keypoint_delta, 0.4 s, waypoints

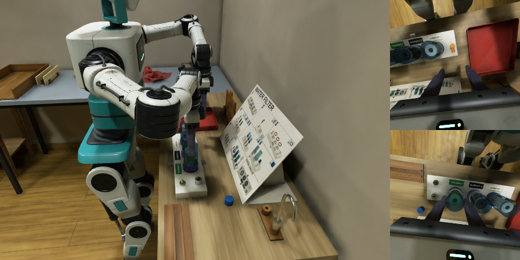R -14 522 732, 0 100 0, -10 0 99, 55. L 33 500 973, 1 100 0, -8 0 100, 66. Base. Camera 648, 0 52 85, 100 0 0

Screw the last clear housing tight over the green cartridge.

R500500499466499514534499488 L500500499 B500500500
